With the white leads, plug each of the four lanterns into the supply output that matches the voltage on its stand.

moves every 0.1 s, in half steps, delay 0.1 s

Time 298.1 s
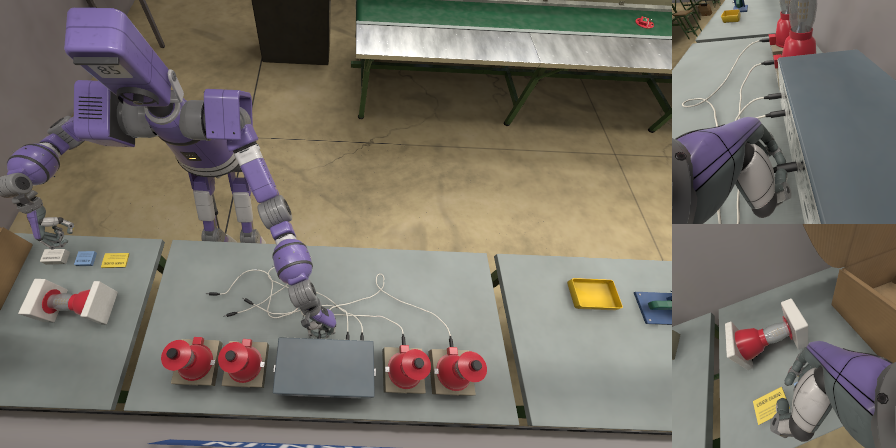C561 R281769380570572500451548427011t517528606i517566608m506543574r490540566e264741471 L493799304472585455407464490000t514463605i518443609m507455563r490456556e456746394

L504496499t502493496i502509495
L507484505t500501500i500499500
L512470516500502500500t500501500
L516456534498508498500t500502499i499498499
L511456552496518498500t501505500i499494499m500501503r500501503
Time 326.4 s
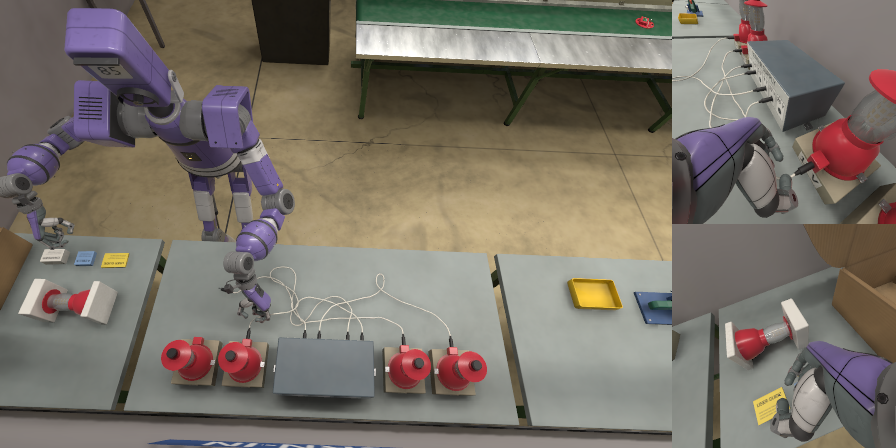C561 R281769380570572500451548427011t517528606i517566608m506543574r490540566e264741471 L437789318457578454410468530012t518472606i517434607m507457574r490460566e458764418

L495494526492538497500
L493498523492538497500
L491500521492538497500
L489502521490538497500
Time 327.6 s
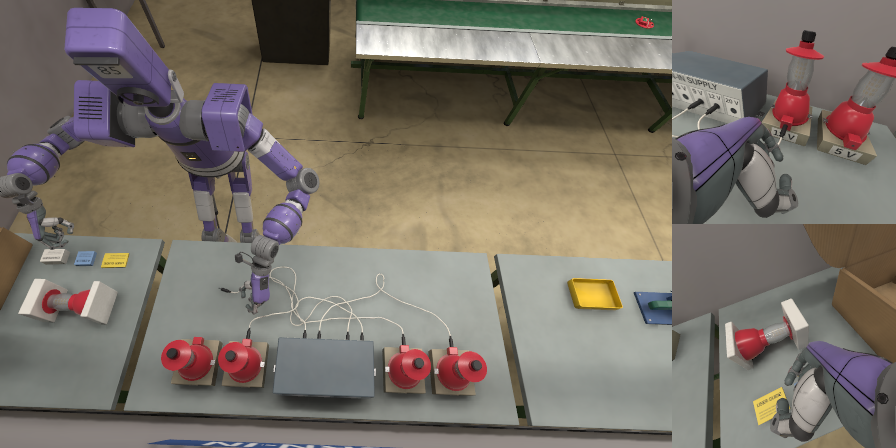C561 R281769380570572500451548427011t517528606i517566608m506543574r490540566e264741471 L428791333438577487463485592012t518472606i517434607m507457574r490460566e478754432

L483508520492538497500
L483508520492538497500
L481510520492538497500
L482510518490536497500
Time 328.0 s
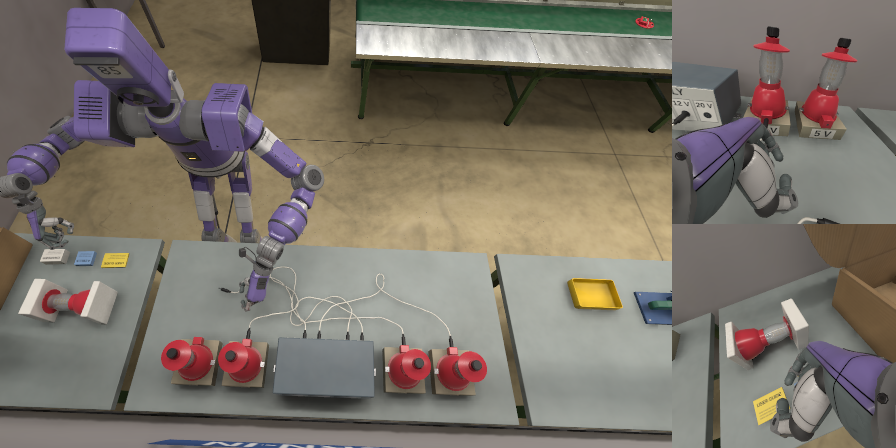C561 R282769380570572500451548427011t517528606i517566608m506543574r490540566e264741471 L425793338438579500489491599012t518472606i517434607m507457574r490460566e482750431

L479514519490538497500
L477518519493538495500
L473524519493538495500
L472530516492534497500
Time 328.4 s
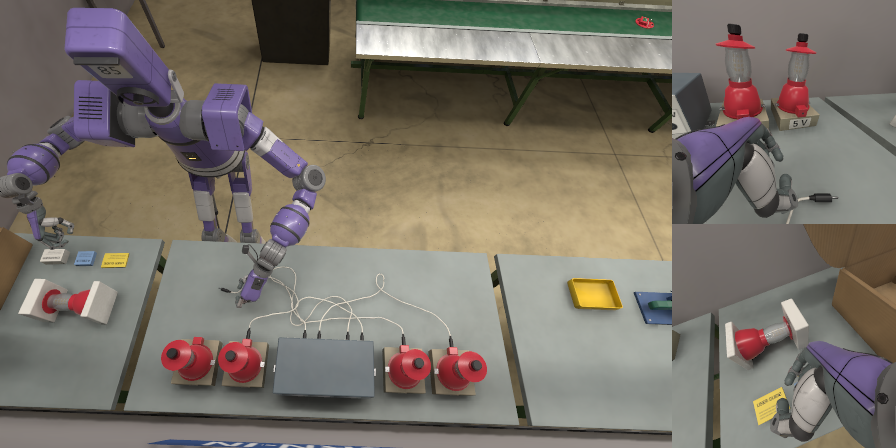C561 R282769380570572500451548427011t517528606i517566608m506543574r490540566e264741471 L421796341441581510512497599012t518472606i517434607m507457574r490460566e482749429

L472532513494526497500
L479528507496518498500
L487516504
L496506501
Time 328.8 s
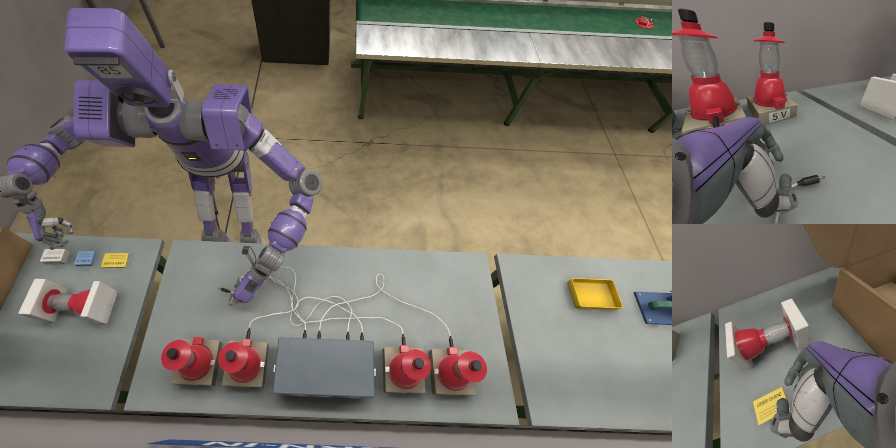C561 R281769380570572500451548427011t517528606i517566608m506543574r490540566e264741471 L416802344445582516529500596012t518472606i517434607m507457574r490460566e479752427

hold
hold
L492508501
L481516504500502500500
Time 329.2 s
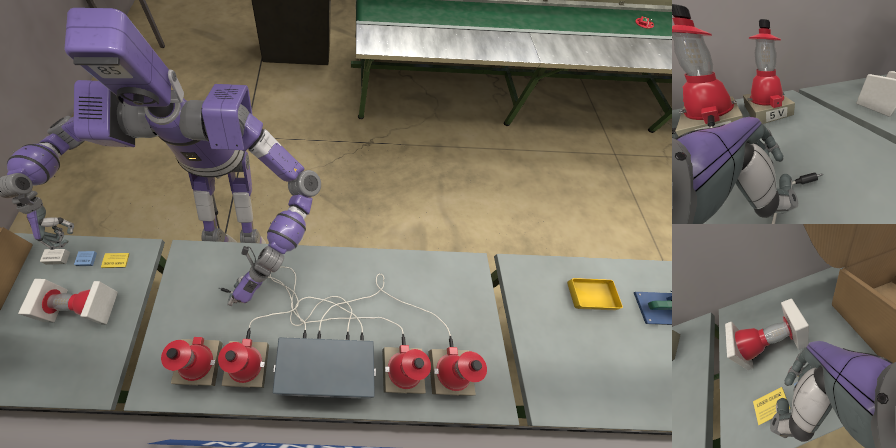C561 R282769380570572500451548427011t517528606i517566608m506543574r490540566e264741471 L415803344445582516529500596012t518472606i517434607m507457574r490460566e478753427

L471526508
L464530511
L468532510
L475528507
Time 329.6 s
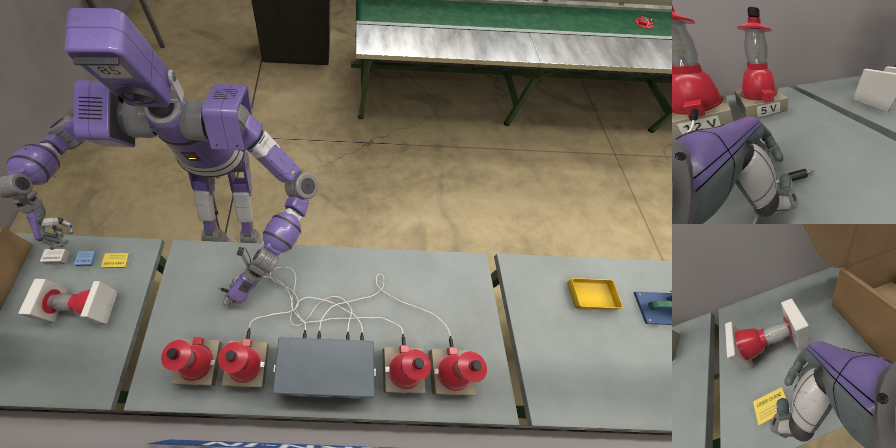C561 R281769380570572500451548427011t517528606i517566608m506543574r490540566e264741471 L409809346445582517530500596012t518472606i517434607m507457574r490460566e474756427

L485524506
L489520505
L496512501
hold
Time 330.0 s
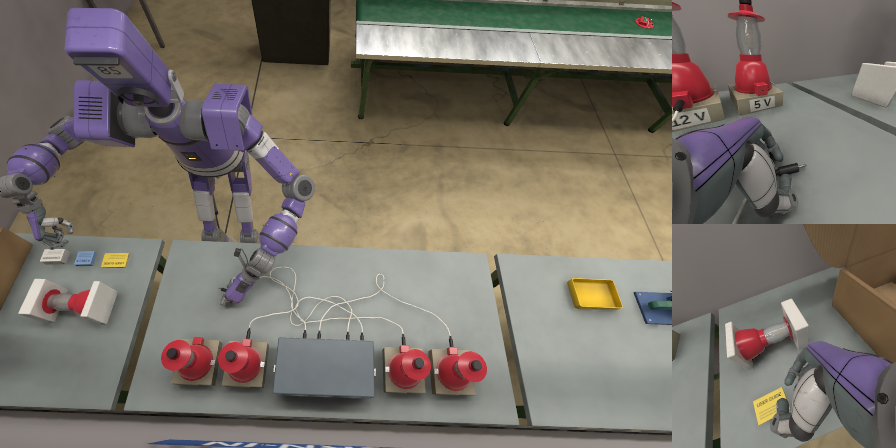C561 R281769380570572500451548427011t517528606i517566608m506543574r490540566e264741471 L406813347445582517530500596012t518472606i517434607m507457574r490460566e472758427

hold
Lt500498500i500502500
Lt500495500i501505500
hold
Li501505500
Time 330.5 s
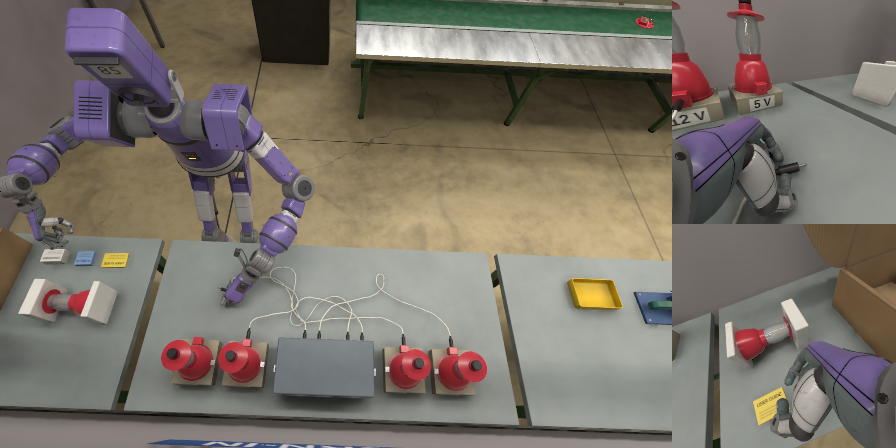C561 R281769380570572500451548427011t517528606i517566608m506543574r490540566e264741471 L406813347445582517530500596007t518469606i518437608m507457574r490460566e472758427

Li500505500
Lt500499500i500505500
Lt500498500i500505500
Lt500501500i500501500
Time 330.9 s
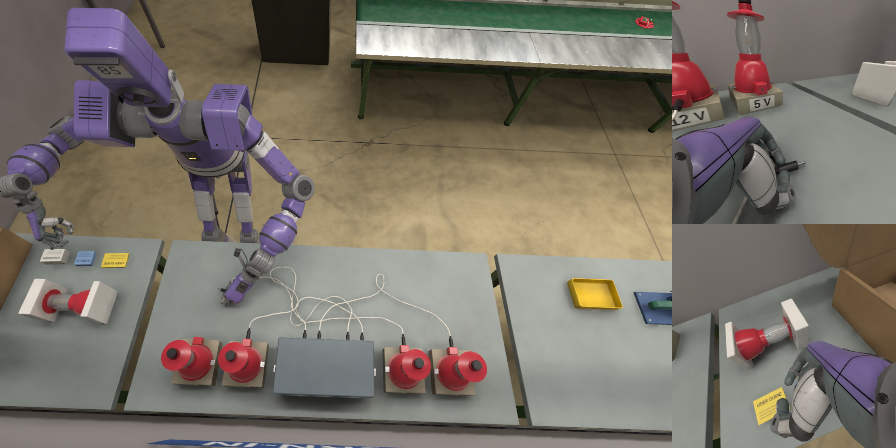C561 R281769380570572500451548427011t517528606i517566608m506543574r490540566e264741471 L406813347445582517530500596002t518467606i518442608m507457574r490460566e472758427

Lt500497498i500504498m500500499r500500499
Lt500493497i501506496m500500497r500500497
L500498500t501493497
L500484500502496500500i501506497m500500497r500500497
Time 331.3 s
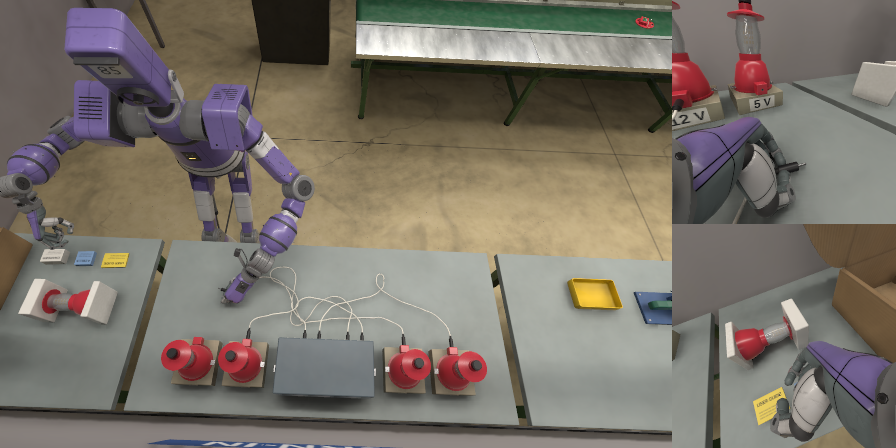C561 R281769380570572500451548427011t517528606i517566608m506543574r490540566e264741471 L406813347445582517530500596001t517466606i519444607m507457572r490460564e472758427

L500466500504488502500t501495498i501505498m500500497r500500497
L498458498506478503500t500497499i500504499m500500497
L497458496506470503500i501504498m500500497r500500497
L495464493508464503500m500500497r500499497
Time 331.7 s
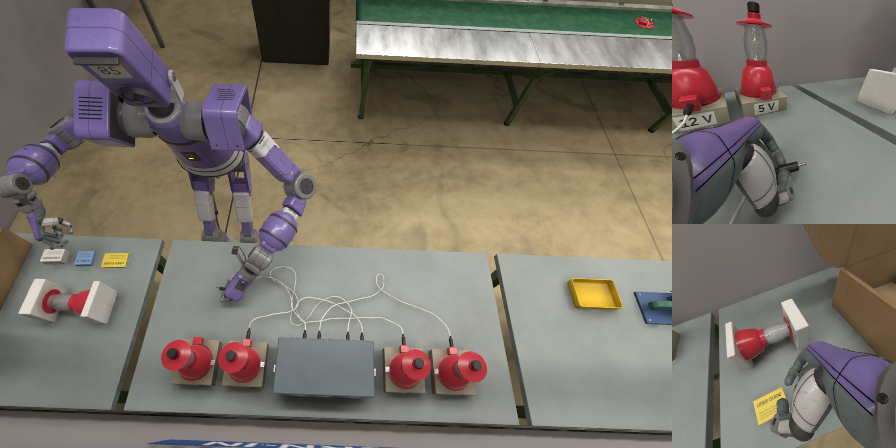C561 R282769380570572500451548427011t517528606i517566608m506543574r490540566e264741471 L406806346443581513519498598001t518466606i518444608m507456569r490460561e475757429

L493470493509462505500t501496498i501505497m500500497
L491476491509462505500i501504498m500500497r500499498
L493482491507462505500t500497499m500499498r500499499
L493484491507462505500t500496498r500499499
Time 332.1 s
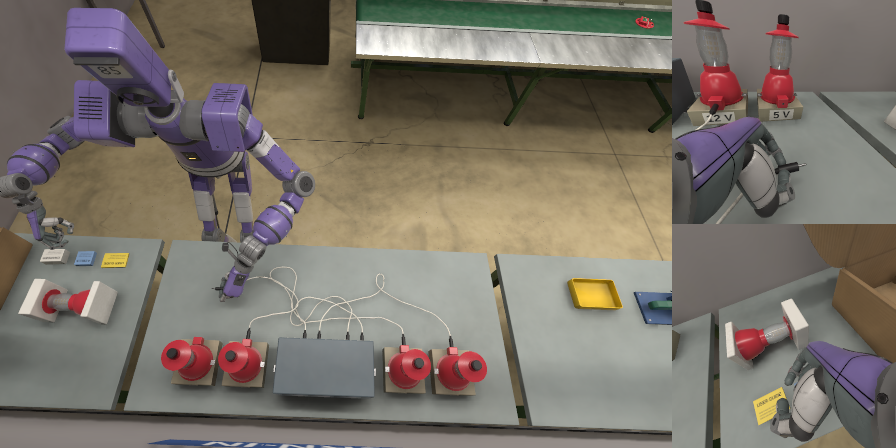C561 R281769380570572500451548427011t517528606i517566608m506543574r490540566e264741471 L405800344438579502493492599001t518466606i519444608m507456565r490459558e470762433

L493484493508460503500
L491482491510460503500i500504498e459530507
L491484491510462503500t501496498i500505497
L491484489507462505500t501497499i500504498m500500499r500499499
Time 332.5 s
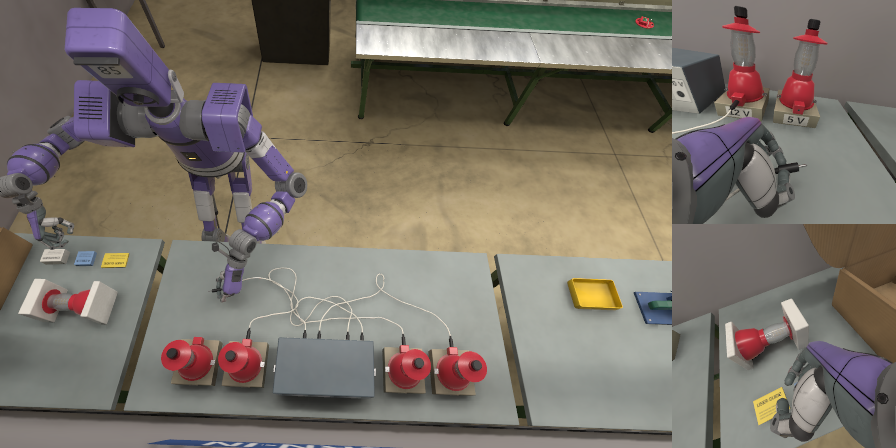C561 R281769380570572500451548428011t517528606i517566608m506543574r490540566e264741471 L403796342438577488463485592001t517466606i518444608m507455564r490458557e462768435

L491488491507462505500
L489490493508462503500m499500500
L489492491508462503500m500500501r500500501
L487492488510462503500
